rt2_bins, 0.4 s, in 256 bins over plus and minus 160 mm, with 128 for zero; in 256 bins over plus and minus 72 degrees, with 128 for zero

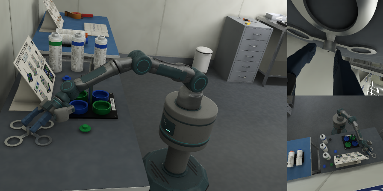R 963 52 797, 77 38 -51, -44 90 0, 54. Base. Camera 1097 1118 1584, -48 -74 -48, -87 47 15

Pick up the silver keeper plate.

0 129 128 123 128 127 128 103 128 128 128
